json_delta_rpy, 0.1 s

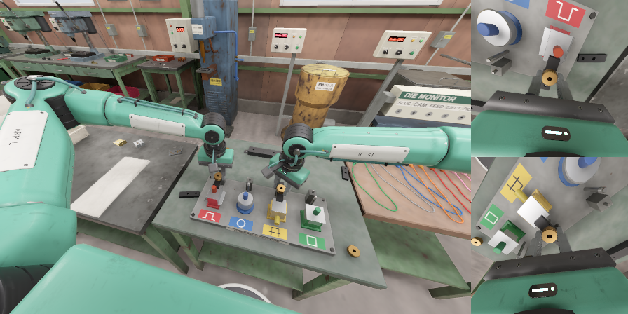R 484 -57 105, 0 0 -100, 54 84 0, 30. L 487 173 105, 0 0 -100, -11 99 0, 30. Base. Camera 136 21 560, 70 17 -69, 24 -97 0

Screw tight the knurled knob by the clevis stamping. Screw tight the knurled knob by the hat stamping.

{"right": {"grip": 0.20}, "left": {"grip": 0.22}}
